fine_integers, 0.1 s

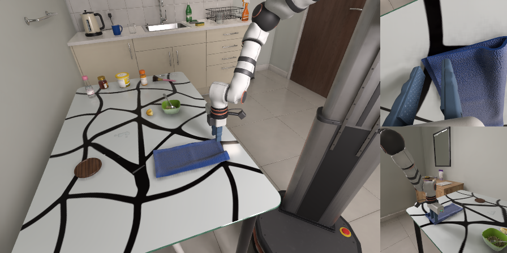R 105 -461 38, 1 0 -100, 73 68 1, 34. Camera 692 -250 553, -70 -40 -59, -47 88 -5
10498,-46091,3766,12571,28737,112,3354

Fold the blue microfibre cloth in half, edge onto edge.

10498,-46107,2406,12577,28753,1,3352
